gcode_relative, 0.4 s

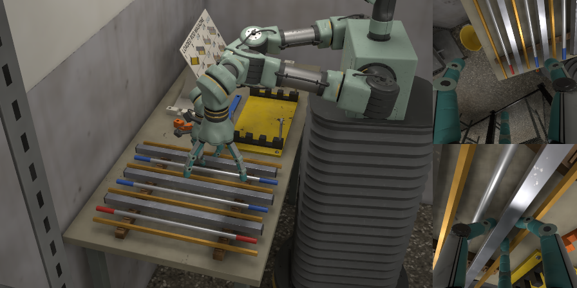R 543 87 33, 0 0 -100, -18 -98 0, 39, tips 0 -26 147, 24 14 147, -24 14 147. L 465 438 280, 0 0 -100, 0 -100 0, 142, tips 0 82 147, 71 -41 147, -71 -41 147. Base. Camera 347 1504 1119, 9 -81 -58, -99 -11 0

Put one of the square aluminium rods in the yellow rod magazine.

T1 G91 G1 X0.0 Y0.0 Z0.0 A0.0 B0.0 C0.0 S31.5
T1 M100 (thumb) 0.0 -1.0 -0.7
T1 M100 (index) -0.6 -1.1 0.1
T1 M100 (middle) 6.0 -3.4 0.2
